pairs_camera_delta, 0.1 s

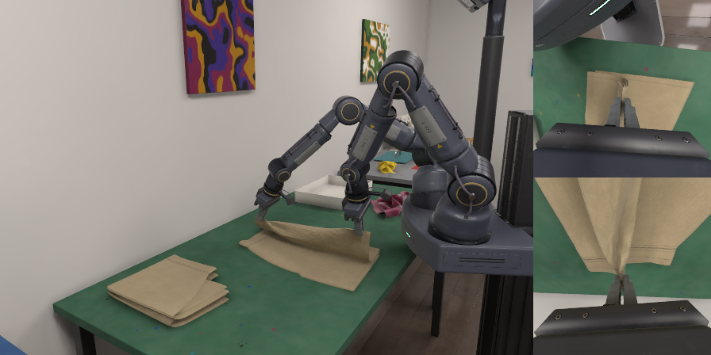R -22 152 1581, -30 80 52, -53 31 -79, 4. L 292 167 1296, 17 86 48, -49 49 -72, 6. Base. Camera 1416, -2 -97 -24

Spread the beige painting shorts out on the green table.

R: position x=-6 y=+13 z=-6 rotation rx=+2.4 ry=+1.0 rz=-2.0 grip=-4 | L: position x=-11 y=+24 z=-13 rotation rx=+1.7 ry=+0.8 rz=-1.2 grip=+1 | base forward=+0 left=+0 turn_left=+0.0
